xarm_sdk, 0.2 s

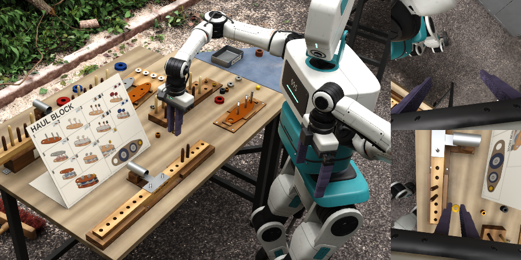R 482 -194 122, 0 0 -100, 62 -78 0, 21. L 204 312 322, 0 0 -100, 0 100 0, 128. Base. Camera 783 1318 1319, -19 -77 -61, -98 21 5
right.set_servo_cartesian([481.7, -193.6, 122.4, 179.9, 0.2, 38.7])
right.set_gripper_position(137)
left.set_servo_cartesian([203.9, 312.3, 322.0, 179.9, 0.1, -180.0])
left.set_gripper_position(850)
base.move(0.0, 0.0, 0.0)

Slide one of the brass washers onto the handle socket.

right.set_servo_cartesian([514.2, -138.9, 120.4, 180.4, 0.0, 39.2])
right.set_gripper_position(105)
left.set_servo_cartesian([203.8, 312.2, 321.9, 180.0, 0.0, -180.0])
base.move(-0.3, 0.0, 0.0)
